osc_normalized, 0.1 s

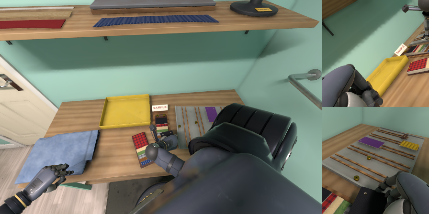R 309 -292 96, 46 -26 -85, -48 -87 1, 51, tips 16 2 125, 15 91 126, 6 45 63, -10 42 56, -22 42 51. L 451 176 190, 18 -46 -87, -30 81 -49, 0, tips 21 -44 80, 18 -48 125, 6 -44 75, -10 -40 66, -22 -38 60. Base. Head -42 52. Camera 106 -50 795, 46 -41 -79, -67 -74 0

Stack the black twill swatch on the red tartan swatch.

[0.097, 0.116, -0.007, -0.003, 0.002, 0.043, 0.26, 0.000, 0.000, 0.000, 0.000, 0.000, 0.000, 0.000, 0.000, 0.000, 0.000, 0.000, 0.000, 0.000, 0.000, 0.000, 0.000, 0.000, 0.000, 0.000, 0.000, 0.000, 1.00, 0.000, 0.000, 0.000, 0.000, 0.000, 0.000, 0.000, 0.000, 0.000, 0.000, 0.000, 0.000, 0.000, 0.000, 0.000, 0.000, 0.000, 0.000, 0.000, 0.000]
